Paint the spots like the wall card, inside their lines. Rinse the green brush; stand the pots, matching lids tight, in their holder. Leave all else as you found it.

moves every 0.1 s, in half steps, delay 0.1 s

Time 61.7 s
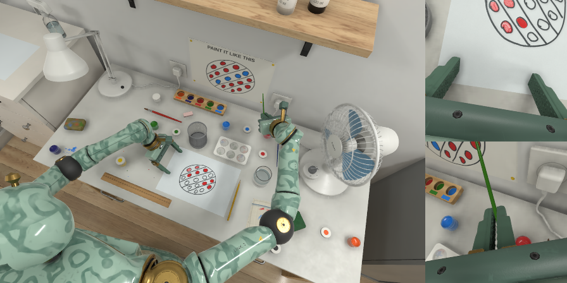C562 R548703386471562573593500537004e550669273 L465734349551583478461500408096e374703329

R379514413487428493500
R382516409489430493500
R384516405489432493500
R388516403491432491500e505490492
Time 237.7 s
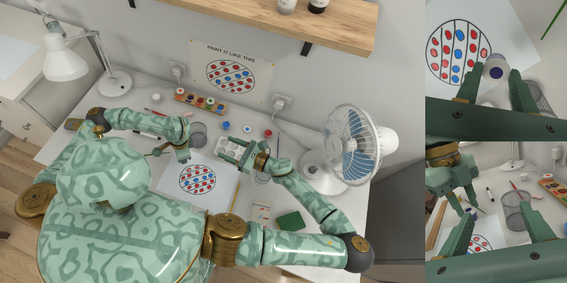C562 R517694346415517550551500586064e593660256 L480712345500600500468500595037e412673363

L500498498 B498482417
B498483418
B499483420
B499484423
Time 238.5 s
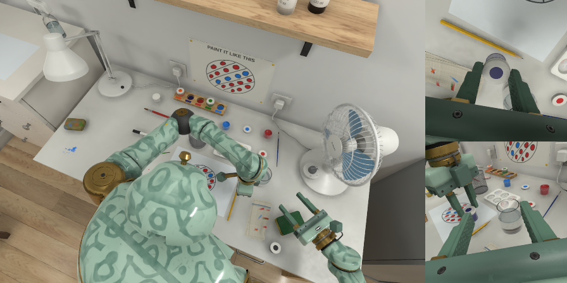C562 R570694294450517585586500551064e592660175 L537712311500600500517500599037e489673359

B499489448
B499490454
B500492462
B500493469
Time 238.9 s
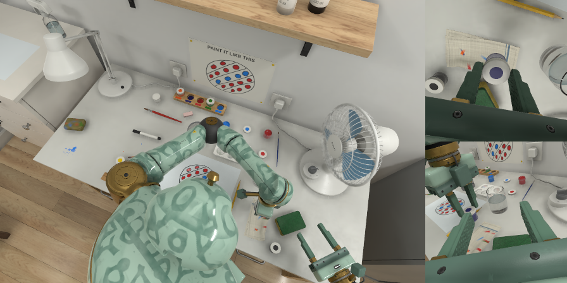C562 R581694274464517592593500537064e584660155 L550712295500600500532500595037e509673351

B500495477
B500497485
hold
hold
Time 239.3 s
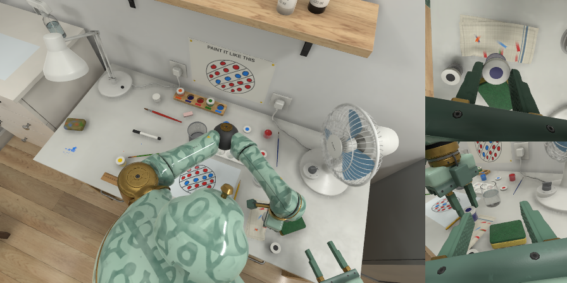C562 R584694266469517594595500531064e581660148 L555712289500600500538500593037e516673348

hold
hold
hold
L479498538500458500500
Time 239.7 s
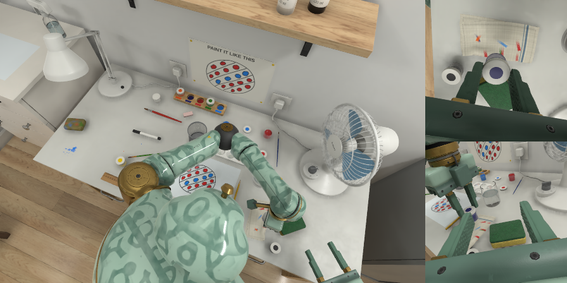C562 R584694266469517594595500531064e581660148 L555712289500600500538500593037e515673348

L458498576500416500500
L447498592500400500500
L447498592502400500500e419470573
L449498590502400502500
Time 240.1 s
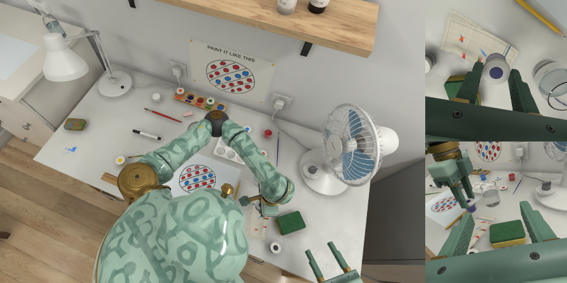C562 R584694266469517594595500531064e581660148 L547712305501600500481500598037e500667364

L449498590500398502500
L449500592500398502500
L449500590502400502500
L449498590502398502500
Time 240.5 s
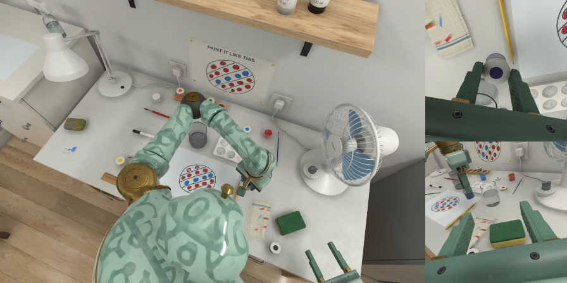C562 R584694266469517594595500531064e581660148 L536712324500600500419500559037e480661375

L449498590502398500500
L451498590500400500500
L451498588500402502500
L451498588502402502500
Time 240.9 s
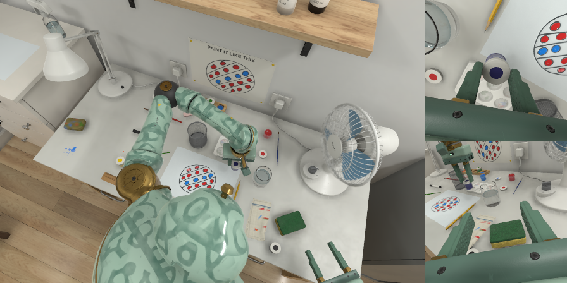C562 R584694266469517594595500531064e581660148 L525712344501600499401500487037e459657379

L451500588502402502500
L451500590500400502500
L451500590500400502500
L453498588502402502500
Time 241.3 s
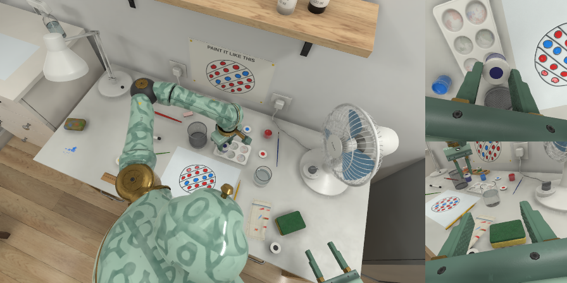C562 R584694266469517594595500531064e581660148 L515712364500600499437499423037e442656379

L453498588502402502500
L451498590502402500500
L451500590502402500500
L451500590502402502500
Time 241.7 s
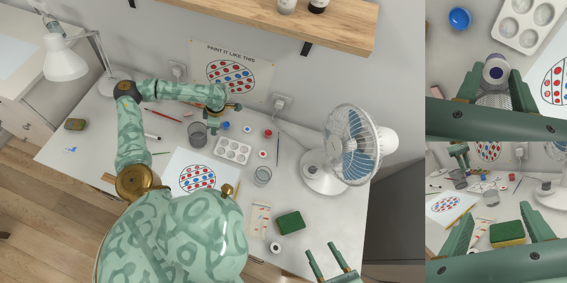C562 R584694266469517594595500531064e581660148 L504712383501600499506499400037e430656376

L451498590502400502500
L451498590502400502500
L451500590502402502500
L453500590502402502500
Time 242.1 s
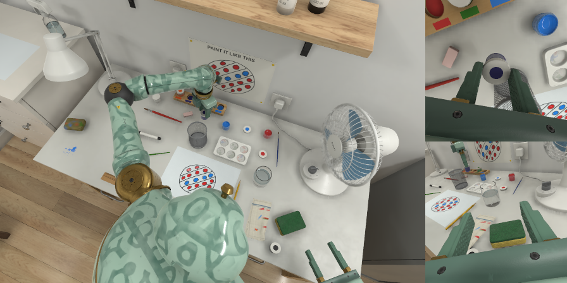C562 R584694266469517594595500531064e581660148 L493712403500600500572500431037e426656375

L453498590502400500500
L453498590502400500500
L453502588502404502500
L460520579502416502500
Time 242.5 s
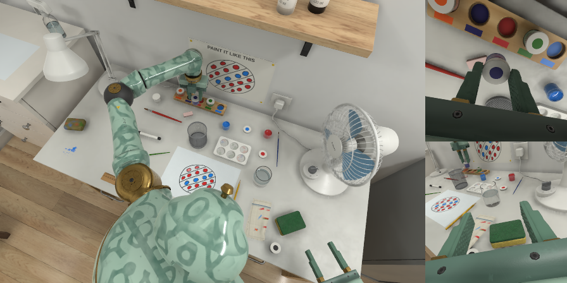C562 R584694266469517594595500531064e581660148 L483712423500600499600500499037e429656375

L467534563502432502500e527500508
L481526536502462500500
L497508512504488500500
hold
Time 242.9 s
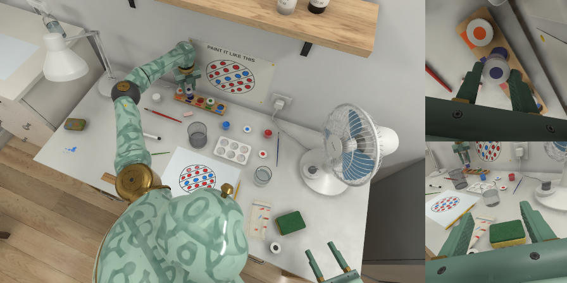C562 R584694266469517594595500531064e581660148 L477718434500600499592500539037e432657377

hold
hold
hold
L502512500
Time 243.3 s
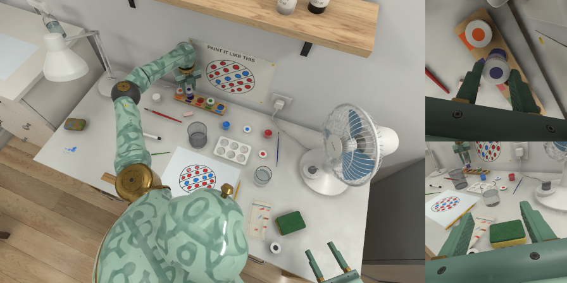C562 R584694266469517594595500531064e581660148 L477718434500600500592500539037e432657376

L504524500
L504528500
L502526500
L500524500
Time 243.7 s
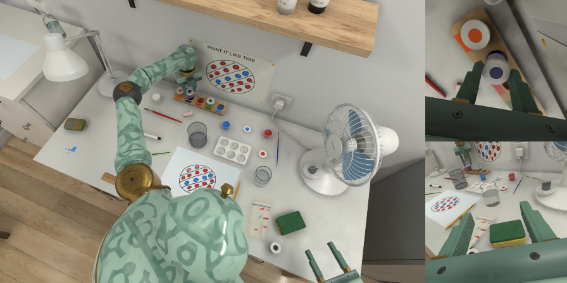C562 R584694266469517594595500531064e581660148 L478723434500600500592500539037e433658377

L500522500
L500512500
hold
L498502498
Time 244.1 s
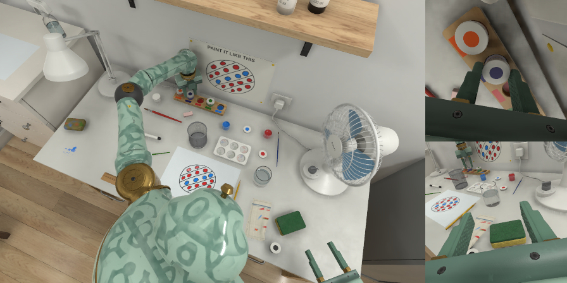C562 R584694266469517594595500531064e581660148 L478726434500600501592500539037e434659377

hold
hold
L500500500500500500500
hold
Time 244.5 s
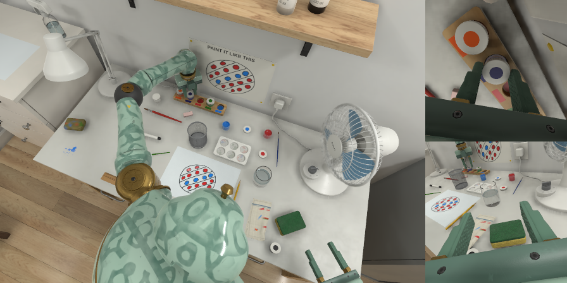C562 R584694266469517594595500531064e581660148 L478726434500600501592500539037e434659377

hold
hold
hold
hold
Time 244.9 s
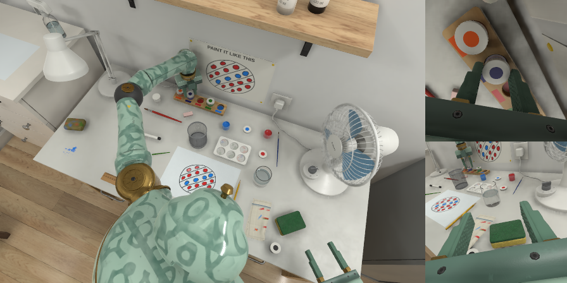C562 R584694266469517594595500531064e581660148 L478726434500600501592500539037e434659377

hold
hold
L500500500500500500510
L500500500500500500509
